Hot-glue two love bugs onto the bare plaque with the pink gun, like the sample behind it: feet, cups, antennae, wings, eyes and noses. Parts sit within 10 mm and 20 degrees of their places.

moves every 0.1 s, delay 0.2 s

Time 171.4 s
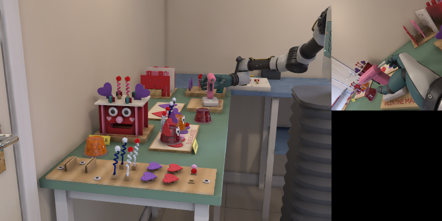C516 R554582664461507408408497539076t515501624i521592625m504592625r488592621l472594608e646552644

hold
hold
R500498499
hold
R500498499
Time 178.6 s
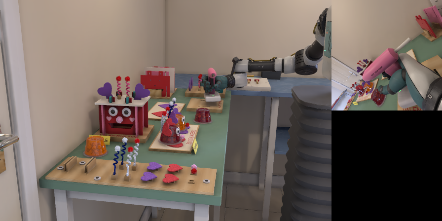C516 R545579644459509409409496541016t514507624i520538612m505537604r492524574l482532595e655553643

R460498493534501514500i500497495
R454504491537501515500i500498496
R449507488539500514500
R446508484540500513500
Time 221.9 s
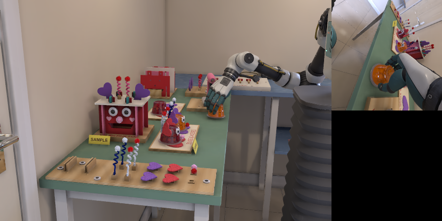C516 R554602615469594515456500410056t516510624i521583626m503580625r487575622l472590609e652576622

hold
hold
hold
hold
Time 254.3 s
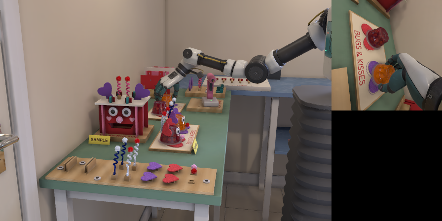C516 R501600653481594529416500445063t515509625i521588625m504584625r488579621l472587609e595557611

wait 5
Rm500500499
hold
hold
Rm500500501
hold
hold
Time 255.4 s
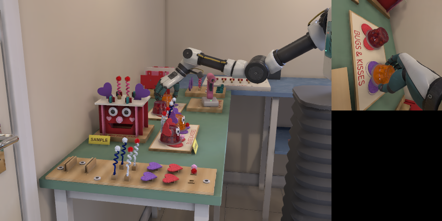C516 R501600653481594529416500445062t515508625i521586625m504584625r488579621l472587609e595557611

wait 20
Rt500505500i500495500m500495500r500495500l500495500
hold
Rt500501500i500499500m500499500r500501500l500495500
Rt501508500i499497500m500499500
Rt501515499i499494500m500498499
Rt501519498i499491500m500496499
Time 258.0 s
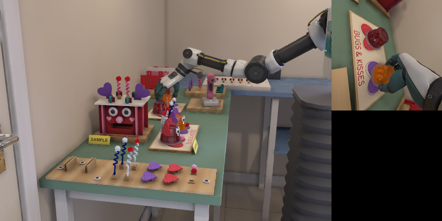C516 R501600653481594529416500445059t515509625i522584625m504582626r488576621l472582609e595557611

Rt501517498m500495499
Rt501518498i500489499m500493499r500498500l500498500
Rt501517498
hold
hold
hold
R501497499
R501496499
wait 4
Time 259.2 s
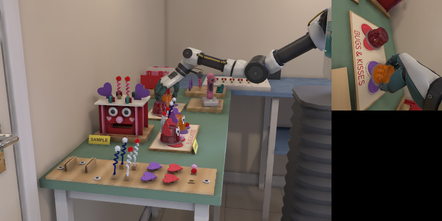C516 R501600653481594529416500445057t515511624i521584625m504582625r488577621l472579609e595557611

hold
hold
hold
hold
R501497498
R501498498500501500500
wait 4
Rt500509500i500495500m500497500
R501498499t501500500i500500501m500499500
Rt500498500i500502500m500502500r500502500l500502500
Rt500496500i500504500m500504500r500505500l500505500
Rt500490500i500510500m500511500r500516500l500513499
Ri500508500m500509500
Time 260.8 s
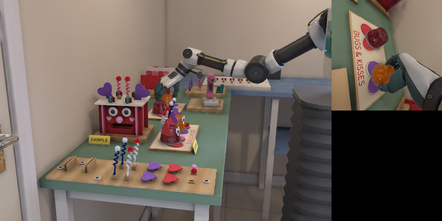C516 R501600653481594529416500446060t515509625i522585626m504583626r488577621l472579609e595557611

Rt500495500i499503500
Rm500501500l500503499
R501495498
R501489498
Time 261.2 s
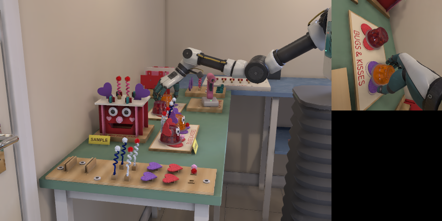C516 R501600653481594529416500446078t515500625i521594626m504593626r488593621l472592608e595557611

R501481499
R501475499
R501473499
R501477498
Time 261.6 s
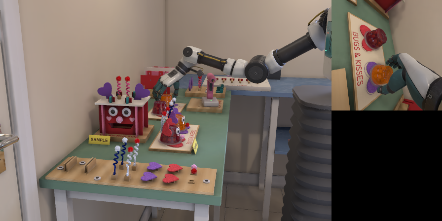C516 R501597653481594529416500446078t515500625i521593626m504593626r488593621l472594607e595557611

R501484499
hold
R501496499
hold
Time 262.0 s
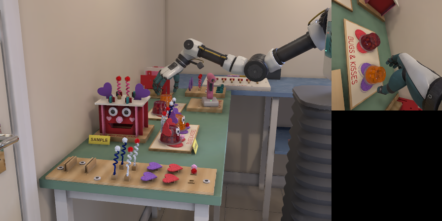C516 R501589653481594529416500446078t515500625i521593626m504593626r488593621l472594607e594555612

hold
Rm500499500
Rt501497500i499504500m500487497r500493500l500499500
Rt501493499i497508499m501464482r500468491l502481503
Rt500489499i495510498m502457463r502450467l506454491
Rt500490498i496508498m502468455r502459451l507448465
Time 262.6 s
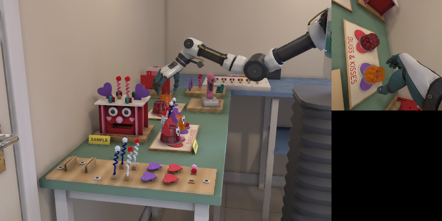C516 R501589653481594529416500446076t515499625i520596626m504584624r488588621l472592608e594555612

Rt500494499r502482458l504469451
Rl501492467
Rm500500496l500503487
Rr500500498l501500498
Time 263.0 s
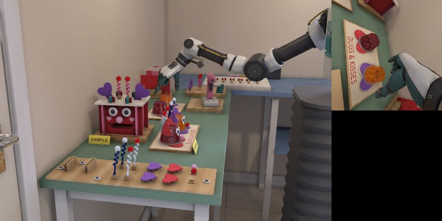C516 R501589653481594529416500446072t515487623i516606624m506543576r490540569l479538564e594555612

R501492501500505501500t500512502i500483502l500500497
R500482506499514502500r500500499l500500497
R499467511498524504500t500514501i500486501
R499452515497532506500t500510500i500490500
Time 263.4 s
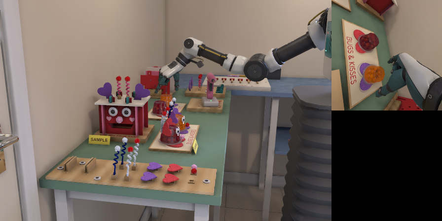C516 R501586654482594530412499452056t515497625i516592626m506544574r490540567l478539560e595556612

R499439515497536509500t500509499i500490499
R500431512497536511500t500509499i500490499
R503428507497533509500t500510500i500488500
R508427502497529505500t500511500i500489500
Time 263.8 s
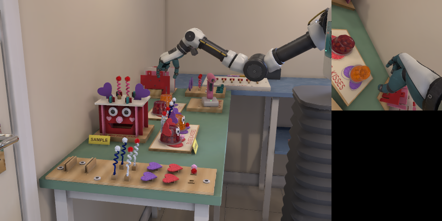C516 R500569660486594532401490488039t515508624i516581625m506544574r490540566l478539560e594555611

R514433499497525498500t500510500i500490500
R522443497497522490500t500509500i500495500
R526462497497518485500t500503500i499500500
R525480498497514485500t501509498i501489497m500500499r500500499l501500499
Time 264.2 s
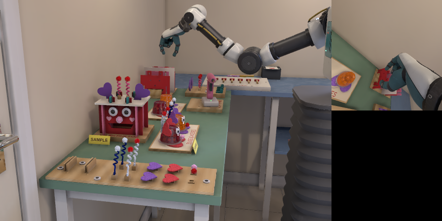C516 R504544661494594532404486525021t515520624i516568625m506544574r490540566l478539560e587548608

R518495499497509489500t500504500i500498500m501500500r501500500l501500500
R510499500498504494500t499503500
Rt500509498i500494498m500500499r500500499l500500499
Rt502523493i503478492m500500497r499500497l500500498
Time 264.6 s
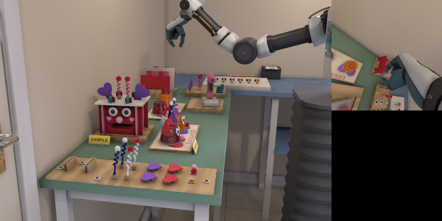C516 R512537661515595527409503541011t516527624i516563625m506544574r490540566l479539559e581538606

Rt500503499i500497499m499500500r499500500l500501500
Rt499491503i498511504l500500501
Rm500500502r500500502
Ri499508502 B501502502
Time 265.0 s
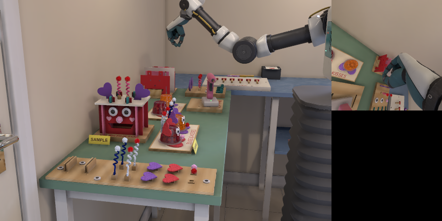C516 R513537661516595527409504542000t516537622i517555622m506544573r490540565l479539559e580537606

B503508508
B506517517
B510527526
B513536535
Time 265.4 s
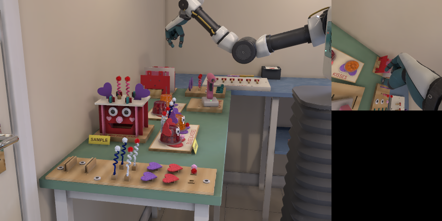C516 R509537656515595527408504539012t515528625i515566626m506544574r490540566l479539559e577537601

B515545543
B517552551
B519558557
B520563561
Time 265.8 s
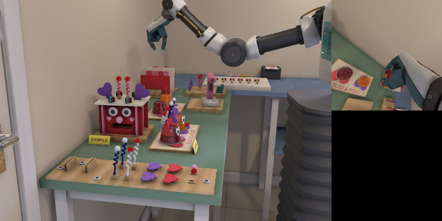C516 R485537622512595529404504528012t515528625i515566626m506544574r490540566l479539559e560537576

B521567565
B522568567
B522571570
B522570568
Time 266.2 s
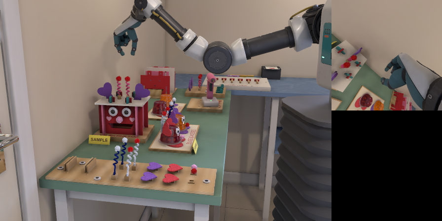C516 R461537574508595531401504513012t515528625i515566626m506544574r490540566l479539559e544537547

B521568567
B521565564
B519560559
B518555553
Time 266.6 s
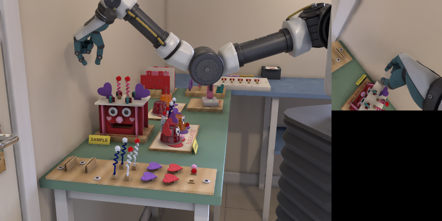C516 R442537510502595532400504494012t515528625i515566626m506544574r490540566l479539559e529537500

B516547546
B514540539
B511531531
B507522522
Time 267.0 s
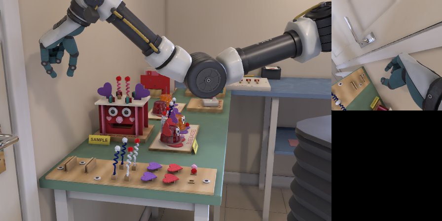C516 R436537456497595532403504478012t515528625i515566626m506544574r490540566l479539559e523537454

B504512512
hold
hold
hold
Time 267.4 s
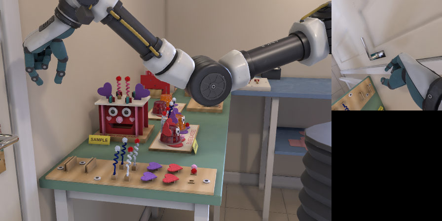C516 R436537441495595532404504474012t515528625i515566626m506544574r490540566l479539559e523537443

hold
hold
hold
hold
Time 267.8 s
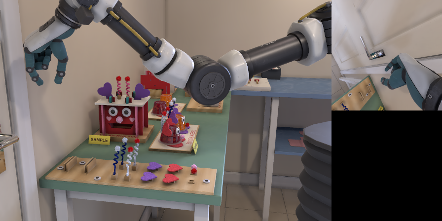C516 R436537443495595531404504474012t515528625i515566626m506544574r490540566l479539559e523537443

hold
hold
R505510504499507498500
R509524507499515496500
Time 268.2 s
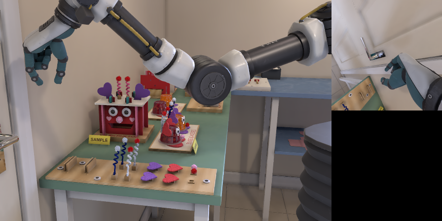C516 R436537442495595531404504474012t515528625i515566626m506544574r490540566l479539559e523537443

R514541512500524495500
R516549515502528495500
R520556518507527494500
R522557518512523494500
